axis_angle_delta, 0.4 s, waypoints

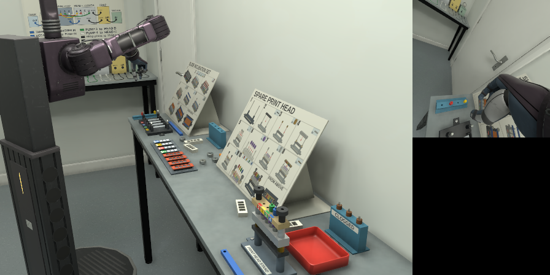R 485 59 216, 0 2 -100, 95 31 1, 14, tips 12 21 105, 12 58 106, 5 36 62, -9 34 55, -18 33 50. Base. Camera -724 -1443 559, 71 63 -33, 66 -75 -3

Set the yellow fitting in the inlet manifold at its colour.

position: 8.2 0.8 -12.2; rotation: -0.04 0.01 -1.00 23.7; gripper: 1.4; thumb: 0.0 0.0 0.0; index: 0.0 0.0 0.0; middle: 0.0 0.0 0.0; ring: 0.0 0.0 0.0; little: 0.0 0.0 0.0
